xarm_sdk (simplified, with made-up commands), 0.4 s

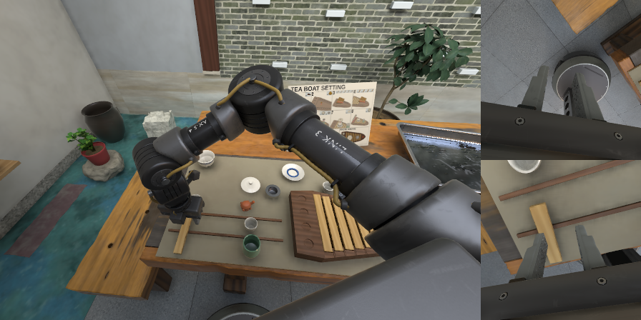R 443 36 93, 7 -4 -100, -44 -90 1, 38. L 400 431 260, 0 0 -100, 24 -97 0, 32. Base. Head -19 46. Camera 126 -25 656, 65 -22 -72, -32 -95 0
right.set_servo_cartesian([443.0, 36.0, 92.9, 179.6, -5.0, -26.1])
right.set_gripper_position(292)
left.set_servo_cartesian([399.7, 430.7, 259.6, 179.8, 0.0, 14.1])
left.set_gripper_position(246)
base.move(0.0, 0.0, 0.0)
head.move(-18.5, 46.3)

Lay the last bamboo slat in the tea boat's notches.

right.set_servo_cartesian([451.1, 65.4, 75.0, 180.2, -5.4, -26.1])
left.set_servo_cartesian([399.9, 430.5, 259.8, 179.7, 0.0, 14.1])
head.move(-18.6, 46.3)
